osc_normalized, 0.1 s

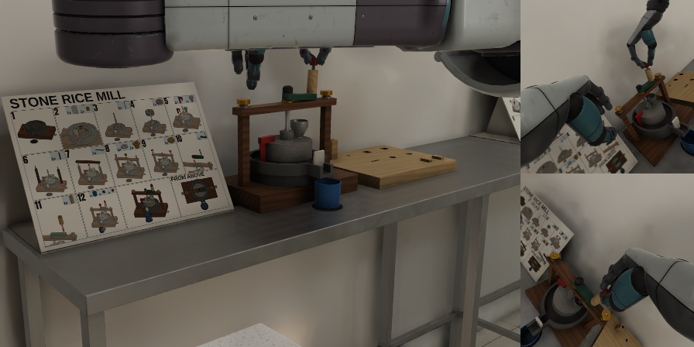R 734 -84 317, 4 8 -100, 92 38 6, 6, tips 21 44 153, 34 70 155, 9 71 154. L 634 190 305, 35 -24 -91, -84 36 -41, 40, tips 22 -28 153, 34 -89 155, 9 -88 154. Base. Camera -373 957 419, 76 -60 -25, -62 -78 0

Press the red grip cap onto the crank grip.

[0.000, 0.000, 0.000, 0.000, 0.000, 0.000, 1.00, 0.000, 0.000, 0.000, 0.000, 0.000, 0.000, 0.000, 0.000, 0.000, 0.000, 0.000, 0.000, 0.000, 0.000, 0.000, 0.32, 0.000, 0.000, 0.000, 0.000, 0.000, 0.000, 0.000, 0.000, 0.000, 0.000, 0.000, 0.000]
